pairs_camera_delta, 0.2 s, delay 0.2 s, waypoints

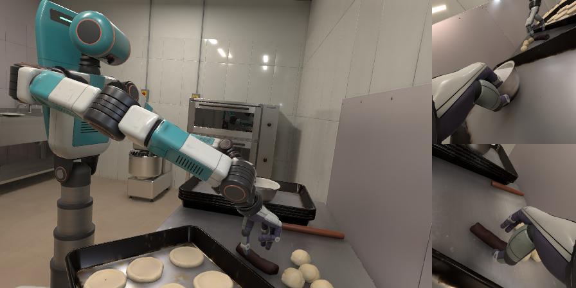R 108 269 692, -9 99 14, 80 -1 60, 53, tips 15 14 122, 24 82 123, 6 81 123, -9 32 79, -18 32 70. L 127 180 1157, 15 97 -20, -56 25 79, 0, tips 14 -41 121, 21 -57 122, 3 -51 122, -13 -52 119, -27 -65 107. Camera 399, 9 -99 -14

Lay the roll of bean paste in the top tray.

R: position x=-3 y=+27 z=+5 rotation rx=+0.2 ry=-0.3 rz=-0.1 grip=-22 thumb thumb_x=+0 thumb_y=+11 thumb_z=+0 index index_x=+0 index_y=-13 index_z=+0 middle middle_x=+0 middle_y=-14 middle_z=+0 ring ring_x=+0 ring_y=+0 ring_z=-1 little little_x=+1 little_y=+0 little_z=+0 | L: position x=+0 y=-1 z=+1 rotation rx=-0.2 ry=+0.1 rz=-0.4 grip=+1 thumb thumb_x=+0 thumb_y=+1 thumb_z=+0 index index_x=+0 index_y=-2 index_z=+0 middle middle_x=+0 middle_y=+0 middle_z=-1 ring ring_x=-1 ring_y=-1 ring_z=+0 little little_x=+0 little_y=-1 little_z=+0
